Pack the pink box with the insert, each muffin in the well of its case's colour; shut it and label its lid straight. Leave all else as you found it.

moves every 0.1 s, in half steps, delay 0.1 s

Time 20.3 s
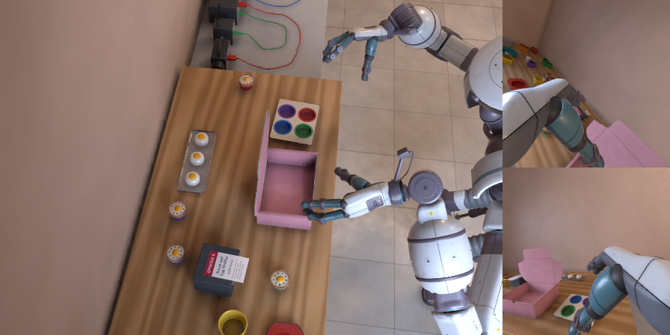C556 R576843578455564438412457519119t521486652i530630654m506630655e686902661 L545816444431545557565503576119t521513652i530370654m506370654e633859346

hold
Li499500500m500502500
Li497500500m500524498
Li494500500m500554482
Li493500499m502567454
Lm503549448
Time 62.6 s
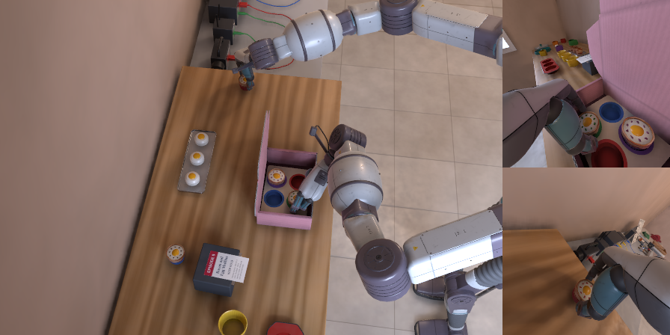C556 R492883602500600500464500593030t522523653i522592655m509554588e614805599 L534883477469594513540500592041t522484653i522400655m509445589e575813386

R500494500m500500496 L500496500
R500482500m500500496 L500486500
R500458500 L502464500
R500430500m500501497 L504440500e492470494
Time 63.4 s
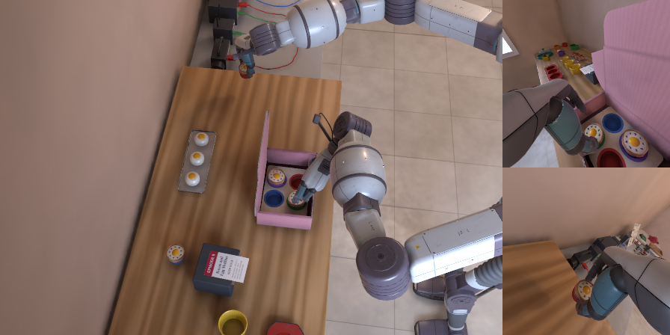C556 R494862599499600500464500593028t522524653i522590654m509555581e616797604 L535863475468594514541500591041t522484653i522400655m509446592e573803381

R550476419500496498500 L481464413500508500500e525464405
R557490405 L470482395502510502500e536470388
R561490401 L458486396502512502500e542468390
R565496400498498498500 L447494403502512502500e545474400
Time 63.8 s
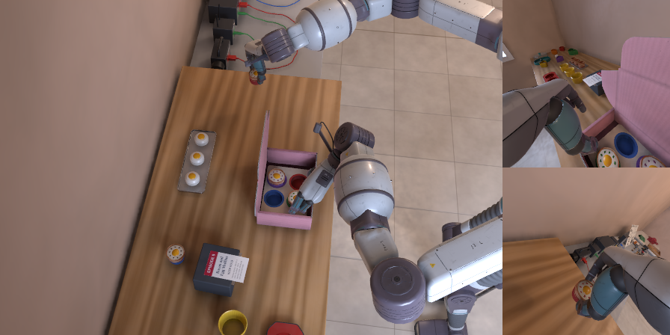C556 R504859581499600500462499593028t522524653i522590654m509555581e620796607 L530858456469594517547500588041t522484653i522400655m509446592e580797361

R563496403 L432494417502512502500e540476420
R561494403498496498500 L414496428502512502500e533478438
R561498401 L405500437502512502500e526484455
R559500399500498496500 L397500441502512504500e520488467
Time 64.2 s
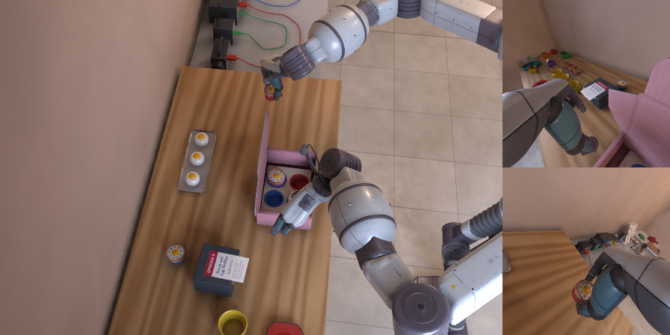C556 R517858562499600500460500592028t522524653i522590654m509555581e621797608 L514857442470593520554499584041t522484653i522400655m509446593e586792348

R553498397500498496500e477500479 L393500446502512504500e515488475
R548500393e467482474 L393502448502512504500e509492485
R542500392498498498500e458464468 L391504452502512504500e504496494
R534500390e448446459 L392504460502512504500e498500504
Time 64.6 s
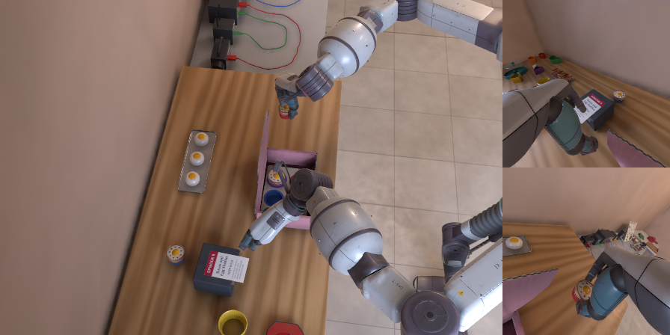C556 R527857542499600500459500591028t522524653i522590654m509555581e616795604 L493857431470592524561499579041t522484653i522400655m509446593e589790344

R528504388500498498500e441446447 L390510470502512504500e489504517
R522506385500496498500e435442435 L387514478502512504500e482506529
R518506383e432440425 L385516486502512504500e474510541
R514504383e434438417 L384516496502512504500e469512554
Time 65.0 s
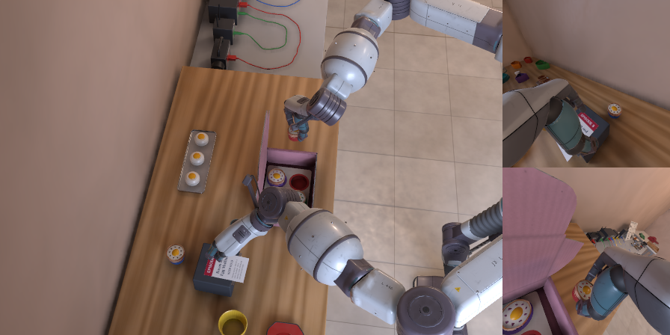C556 R533858519499600500457499590028t522524653i522590654m509555581e603783592 L471859426471592528568499574041t522484653i522400655m509446593e585791350

R516504387500498498500e437446413 L386520502502510504500e465514562
R514504393e445448413 L390520504502510504500e464516570
R511504413498498498500e458464426 L408516505502508504500e469516564
R507500438 L434508505500506504500e481510549
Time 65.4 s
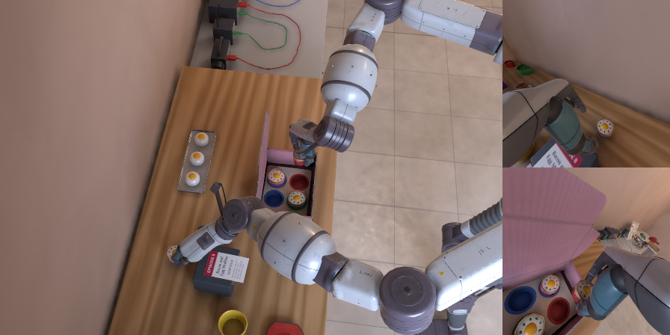C556 R536859498500600500456500590028t522524653i522590654m509555581e592773575 L449863426473591531573498568041t522484653i522400655m509446593e578793362

R506502466 L464506504500504504500e487508529
R505500486
L496500504
R500498500
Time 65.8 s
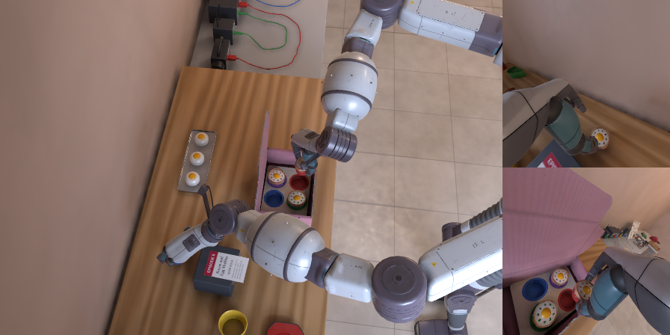C556 R536859494500600500456500590028t522524653i522590654m509555581e591774571 L445863426472591532574499567041t522484653i522400655m509446593e577794366

hold
hold
L500500500
R498504500 L500506502t500503500i500496500
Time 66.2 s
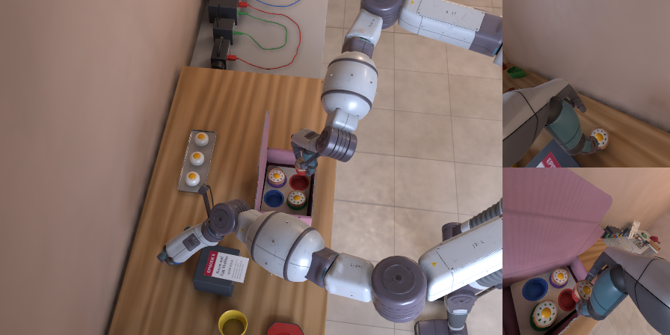C556 R536859494500600499456501590028t522524653i522590654m509555581e591774571 L444864426472591532574500567041t522484653i522400655m509446593e577794366

R496514500 L498518508t500504500
R494530500 L495538516
R492548500 L489556527
R490558503 L487566529
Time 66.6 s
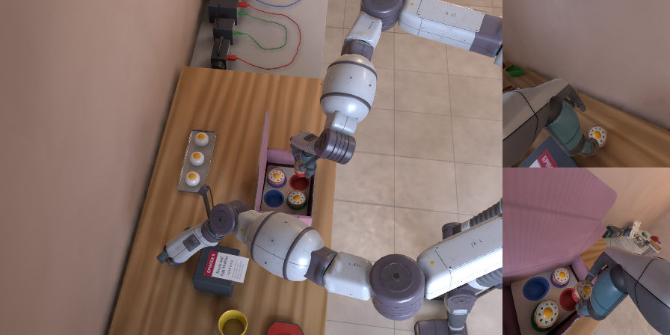C556 R536863494500600499456501590028t522524653i522590654m509555581e590775571 L444868428472591532574500567046t522488653i522396655m509446593e576796368

R494562502 L489564525e492528542
R498556500 L493554516e494522532
R502552498 L496542508e497518524
R502544500 L500536502
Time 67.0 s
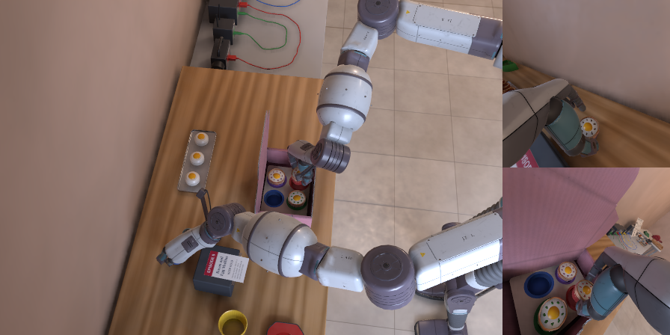C556 R534875494500600499456501590028t522524653i522590654m509555581e590781569 L441880433472591532574499567046t522488653i522396655m509446593e574802376

R500530500 L498522500
R498518500 L498512502
R500512500
R500506502
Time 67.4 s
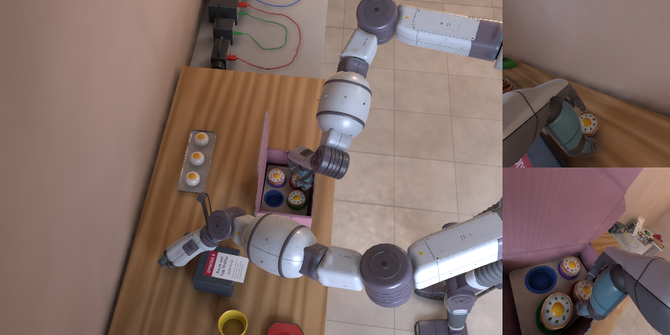C556 R534881494500600499456501590028t522524653i522590654m509555581e589786567 L442885433472591532574500567046t522488653i522396655m509446593e574805379

hold
hold
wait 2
Rt501504500i500497500 Lt500497500i500502500
Rt500501500i500499500 Lt500493500i500505500
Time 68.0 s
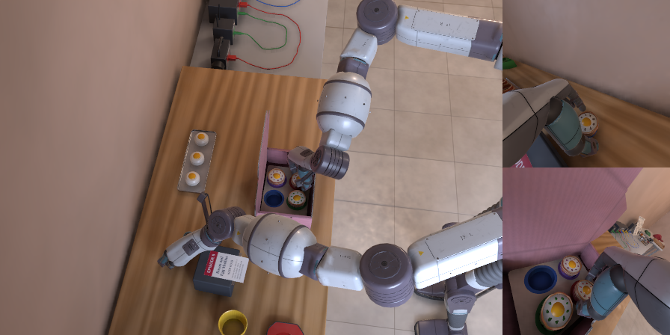C556 R534882494500600499456501590028t522524653i522590654m509555581e589786568 L442885433472591532574500567046t522488653i522396655m509446593e574805379

Rt500499500i500501500 Lt500490500i500508500
Lt500489500i500510500
Rt500499500i500501500 Lt499490500i500511500
Rt500499500i500501500 Lt500491500i501511500
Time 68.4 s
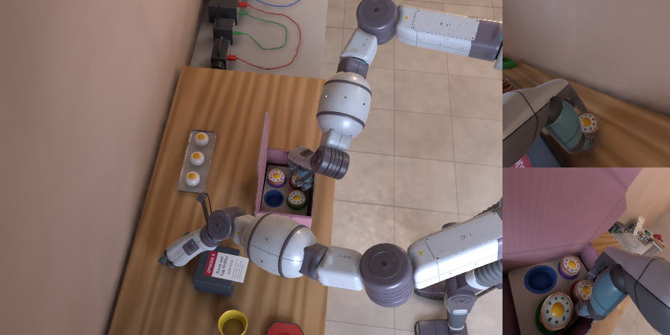C556 R534882494500600499456501590029t522523653i522591654m509555581e589786568 L442885433472591532574500567033t522479653i522404655m509446593e574805379

Rt500496500i500503500 Lt500501500i500502500
Rt500492500i500507500m500499504 Lt501498499i501504499m500500497
Rt500494500i500507500m500499507 Li500504499m500501496
Rm500499509 Lt500493499i500507499
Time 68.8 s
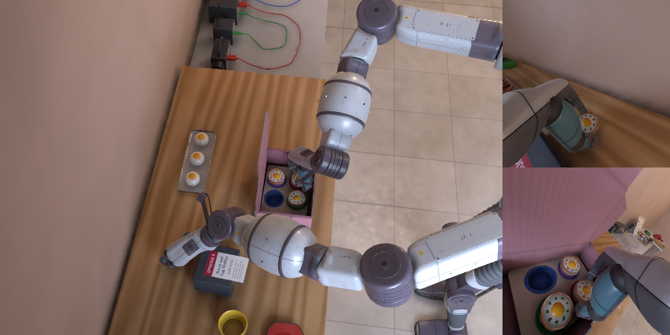C556 R534882494500600499456501590035t522520653i522594654m509555582e589786568 L442885433472591532574500567030t522478653i522407655m509446592e574805379

Rt499499500i499503500m500500507 Lm500500496
Rm500500505 Li501506499m500500496
R500498500 L500498500m500500496
R500490500 L500488500m500500496
